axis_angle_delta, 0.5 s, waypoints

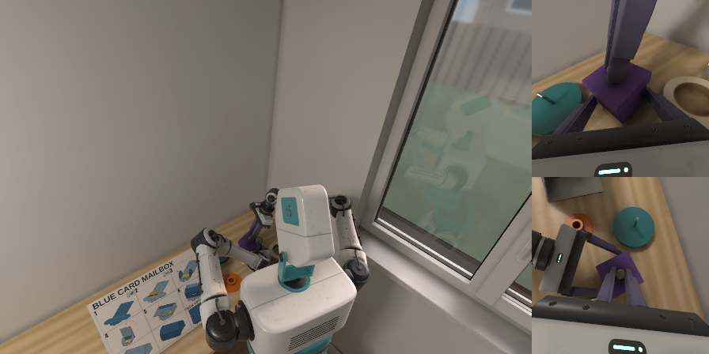R 554 -82 101, 5 37 -93, 99 -12 0, 21. L 548 -81 24, 80 -20 -57, -25 -97 0, 111. Base. Camera -413 394 1218, 72 -40 -57, -44 -90 7

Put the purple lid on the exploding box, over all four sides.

right position: 0.0 0.0 -0.7; gripper: 4.5
left gripper: 12.8
base: 0.0 0.0 0.0
